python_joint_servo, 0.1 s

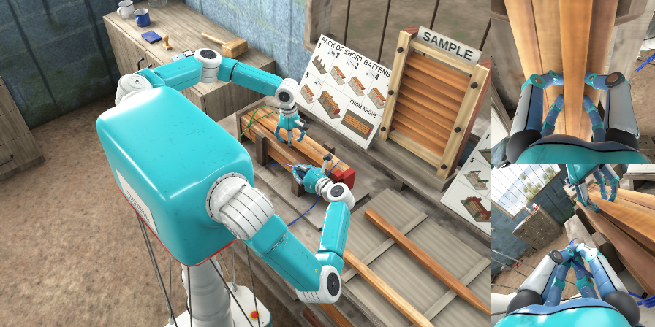R joints 16 29 -29 100 99 -54 101, 400 -53 1017, 8 97 -24, 15 -25 -96, 0, tips 0 -4 125, 7 0 126, 0 4 127, -7 0 127. L joints 74 31 -79 76 84 -73 104, 509 100 978, 1 -9 -100, -71 -71 6, 39, tips 0 28 122, 24 0 122, 0 -25 122, -27 0 122. Torso joints 593. Base. Camera -320 -792 2093, 40 58 -71, 79 -62 -6
right.servo_j([0.286, 0.499, -0.505, 1.742, 1.737, -0.948, 1.767])
right.gripper.move(0.000)
right.move_thumb(0.000, -0.004, 0.125)
right.move_index(0.007, 0.000, 0.126)
right.move_middle(0.000, 0.004, 0.127)
right.move_ring(-0.007, 0.000, 0.127)
left.servo_j([1.285, 0.536, -1.386, 1.319, 1.461, -1.270, 1.815])
left.gripper.move(0.039)
left.move_thumb(0.000, 0.028, 0.122)
left.move_index(0.024, 0.000, 0.122)
left.move_middle(0.000, -0.025, 0.122)
left.move_ring(-0.027, 0.000, 0.122)
torso.move(0.593)
base.move(0.000, 0.000, 0.000)

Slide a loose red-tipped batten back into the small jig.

right.servo_j([0.286, 0.498, -0.506, 1.742, 1.736, -0.948, 1.768])
right.move_thumb(0.000, 0.015, 0.114)
right.move_index(-0.018, 0.000, 0.107)
right.move_middle(0.000, -0.024, 0.111)
right.move_ring(0.020, 0.000, 0.109)
left.servo_j([1.282, 0.549, -1.384, 1.328, 1.461, -1.271, 1.810])
left.gripper.move(0.025)
left.move_thumb(0.000, 0.007, 0.112)
left.move_index(-0.009, -0.004, 0.102)
left.move_middle(0.002, 0.009, 0.100)
left.move_ring(0.009, -0.004, 0.099)
